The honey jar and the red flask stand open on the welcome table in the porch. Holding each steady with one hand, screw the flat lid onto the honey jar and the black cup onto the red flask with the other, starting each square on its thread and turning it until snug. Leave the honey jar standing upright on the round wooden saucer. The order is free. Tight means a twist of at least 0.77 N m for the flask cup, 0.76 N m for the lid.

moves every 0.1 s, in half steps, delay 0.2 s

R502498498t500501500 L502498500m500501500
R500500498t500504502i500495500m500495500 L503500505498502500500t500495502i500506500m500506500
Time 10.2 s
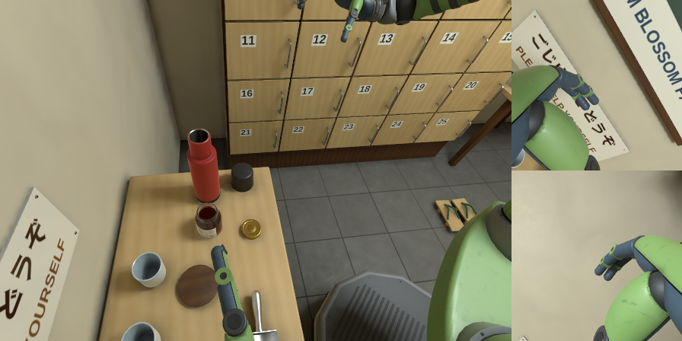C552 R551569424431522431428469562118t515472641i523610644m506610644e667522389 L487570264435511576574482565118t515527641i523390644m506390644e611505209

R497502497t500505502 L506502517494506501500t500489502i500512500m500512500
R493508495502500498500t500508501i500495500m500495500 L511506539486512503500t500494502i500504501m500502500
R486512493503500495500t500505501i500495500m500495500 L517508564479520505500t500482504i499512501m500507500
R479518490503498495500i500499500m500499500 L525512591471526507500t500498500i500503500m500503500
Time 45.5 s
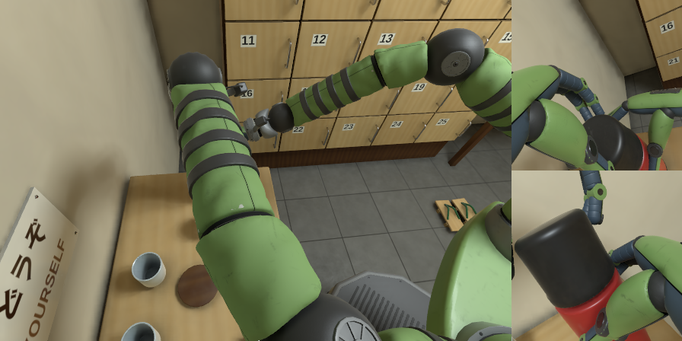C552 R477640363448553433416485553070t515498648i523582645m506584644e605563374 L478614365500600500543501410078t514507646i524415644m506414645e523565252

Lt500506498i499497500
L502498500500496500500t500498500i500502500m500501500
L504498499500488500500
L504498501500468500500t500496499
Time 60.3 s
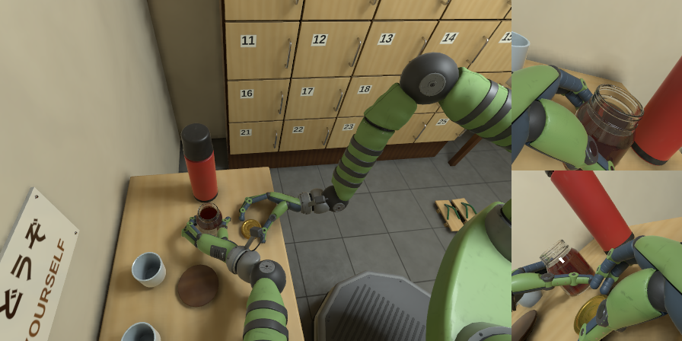C552 R513674336431534436430488570072t515498644i523584644m506584643e601575374 L484671339482553583598515512072t514504647i523419643m506417643e521612207

Rt498498499 Li498526494
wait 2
Rt499505501i500494500m500495500
Rt499511501i500489500m500489500
Rt499512501i500488500m500488500
Rt499500500i500498500m500501500
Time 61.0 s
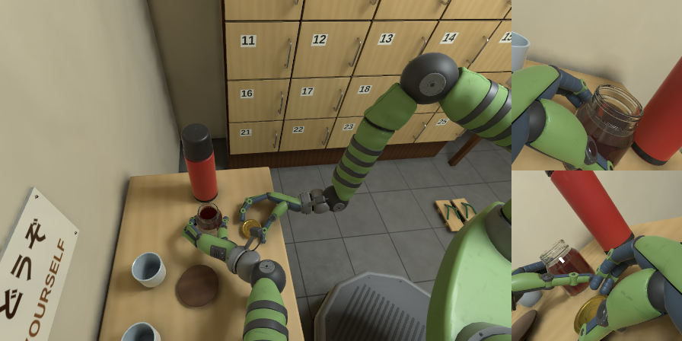C552 R513674336431534436429488570067t516499645i523581644m506581643e601575374 L484670339482553583598515512066t514499649i523419644m507417644e520612207

Rt499499500m500500499
Rm500498498
Rt499504501i500498500m500495500
Rm500496500
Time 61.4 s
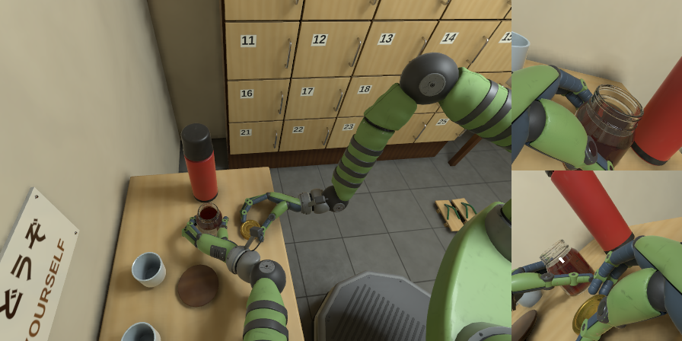C552 R513674336431534436430487570059t516504646i523576644m506580644e601575374 L484670339482553583598515512066t514499649i523419644m507417644e520612207

hold
Ri500499500m500496499
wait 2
R502494500 L504494499
R502486500 L504488499
R506472501 L502480500t502472501
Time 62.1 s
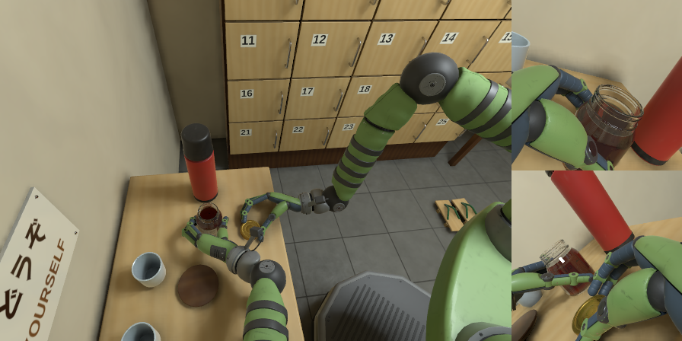C552 R513674336431534436430487570056t516505646i523573644m506579644e601575374 L484670339482553583598515512066t514499649i523419644m507417644e520612207

R514458499 L504470499
R532444497500496502500 L510464498
R552436492500492502500 L521462493498498500500
R578430490500488500500 L538468485t504468503i498525494
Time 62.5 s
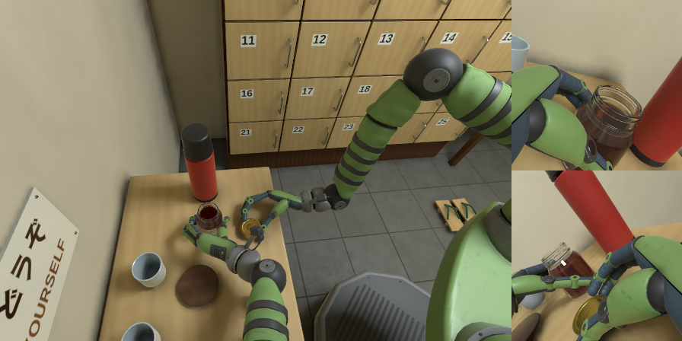C552 R514671337431534436430487570056t515505646i523573644m506579644e602572374 L484669339482553583598514512069t513502647i523419644m506417644e520610206

R598426490500486500500 L554476477500496500500e507494484
R614424486500484500500t501504500 L571488471500494500500e509510475
R614424486500484500500 L585494466500492500500
R595428484498482500500e563430523 L592498464500492500500
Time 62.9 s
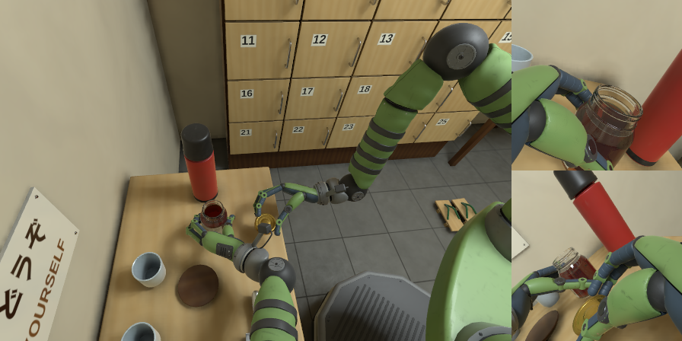C552 R525660335434534433426487566056t515505646i523573644m506579644e608559376 L489664337481554582598514513070t513503647i523419644m506417644e521605205

R564436485498482500500e555442516 L592500464500492500500
R512448483498480500500e536460506 L581504467500494500500
R463460482500480500500e515478494 L568508474500496500500
R414472481500480500500 L547514481
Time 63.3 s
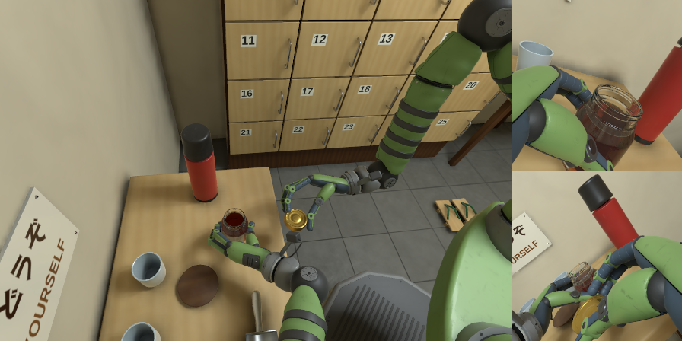C552 R542647332441534427420487559055t516506646i523573644m506579644e619546379 L503663330477553582597514518070t513503647i523419644m506417644e522609201

R383480482500482500500 L532520488500498500500t505469503m499514496
R377488483500482500500 L515520494
R387496483500484500500 L510520498
R415510489500490500500 L504518499
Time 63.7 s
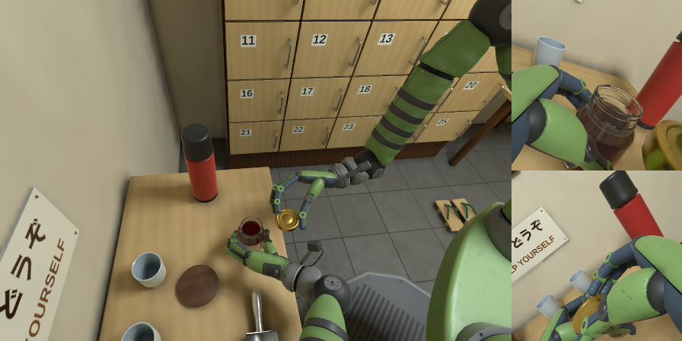C552 R534642328449534421414487550055t516506646i523573644m506579644e619545378 L512665327476553581597514520070t514503647i523419644m506417644e523614200

R443520493500494500500 L504514499
R470526497 L502508500t501470502
R489524498 L502506500
R500516500500500502500
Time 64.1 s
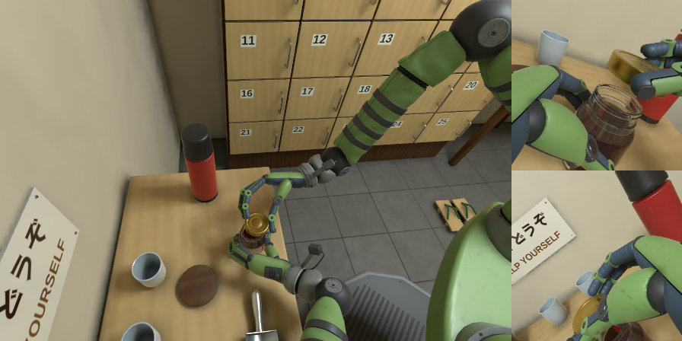C552 R516642326457534417410488542055t516506646i523573644m506579644e612552375 L513669326475553581597514520069t516502648i522418644m505417644e524617200

hold
hold
hold
hold
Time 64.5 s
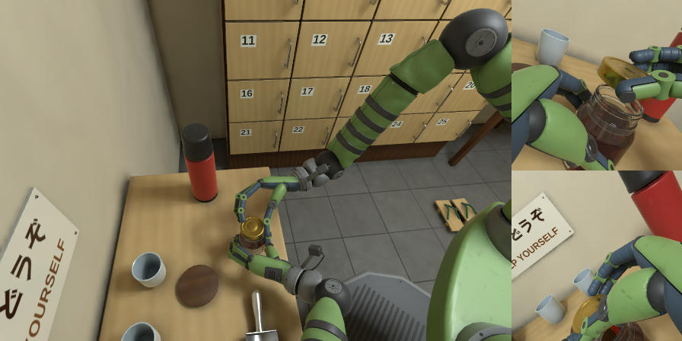C552 R513646325457534416410487541055t516506646i523573644m506579644e610555375 L513670326475553581597514520071t515504647i523419644m506417644e524617201

R502500502
R503502503
R505506503
R505508505
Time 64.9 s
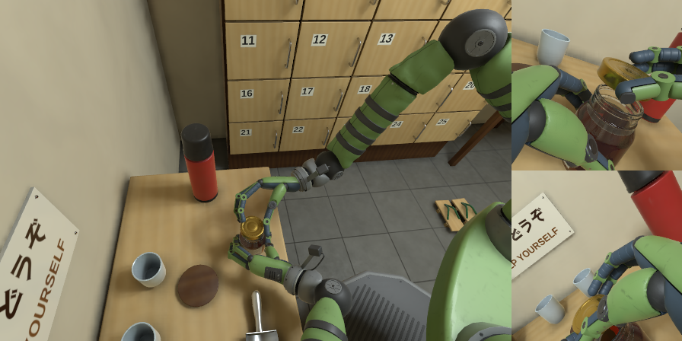C552 R513647325457534416410487541055t516506646i523573644m506579644e610555375 L513670326475553581597515520071t515504647i523419644m506417644e524617201

R505510505498500500500
R505510505
R505510503
R504510501 Lt500467503m500514497
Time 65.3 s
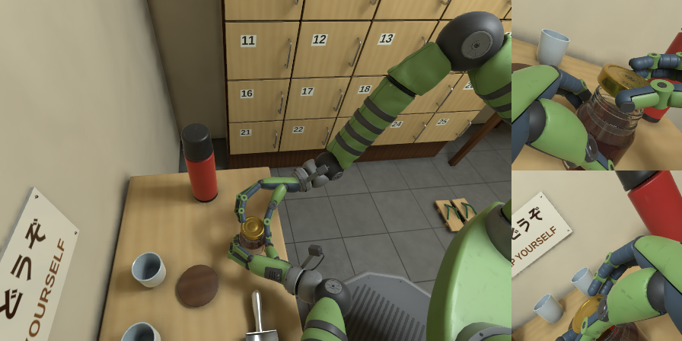C552 R513648326457534416410487541055t516506646i523573644m506579644e610556376 L513670326475553581597515520071t515504647i523419644m506417644e524617201

R502510502
R502508502
R502504502
R505502503t498503501i500499500m500495499
